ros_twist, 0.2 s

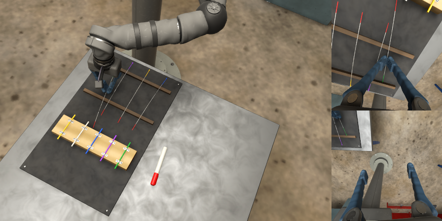R 400 -115 238, 0 0 -100, 21 -98 0, 124. L 604 151 17, 3 1 -100, 20 -98 0, 0. Camera 1081 516 982, -45 -13 -88, -44 89 10

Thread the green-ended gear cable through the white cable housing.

right_twist: {linear: {x: 0.000, y: 0.000, z: 0.000}, angular: {x: 0.00, y: 0.00, z: 0.00}}
right_gripper: {position: 0.124}
left_twist: {linear: {x: -0.007, y: 0.005, z: 0.091}, angular: {x: 0.00, y: -0.09, z: -0.09}}
left_gripper: {position: 0.000}
